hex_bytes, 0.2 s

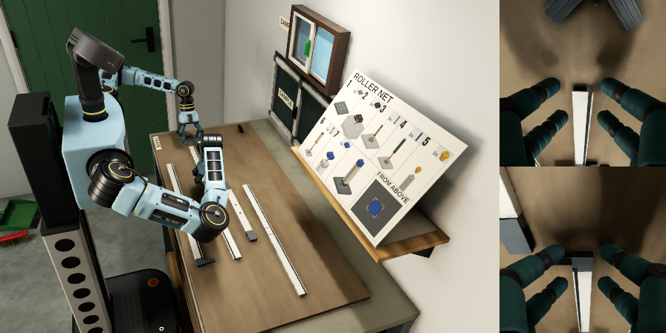R -111 888 1099, -10 95 29, -94 0 -33, 32, tips 18 -24 132, 19 23 131, -19 23 131, -19 -23 131. L -208 888 1371, 10 96 -28, 94 0 35, 36, tips 19 24 131, 19 -29 131, -19 -23 132, -19 23 131. Base. Camera 937, 3 60 80, 100 -6 0

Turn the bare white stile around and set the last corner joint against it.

9097717147F784B805AB68008008008008008008008008008008008008F28087687A09B65A4ABE800800800800829805800800800800800800800800800
